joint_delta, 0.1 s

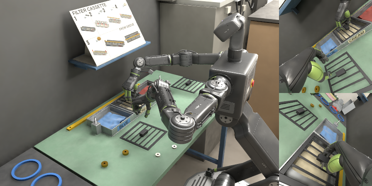R joints 81 2 -78 45 101 -64 -48, 586 79 63, 2 0 -100, 10 99 0, 18, tips 15 31 124, 23 64 125, 6 64 125, -10 43 56, -22 42 51. L joints 99 89 -93 140 63 -66 52, 382 298 139, 8 0 -100, -99 9 -8, 34, tips 15 -22 125, 24 -71 125, 7 -72 126, -10 -40 66, -22 -39 60. Torso joints 365. Base. Camera -255 1318 915, 47 -74 -48, -86 -51 -5

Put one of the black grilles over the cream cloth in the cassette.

R497497500495499502497485t500507498i500496499m500496499r500500500l501500501 L500500500500500500500501t500500500i500499500m500500500r500500499l500500499 B500500500
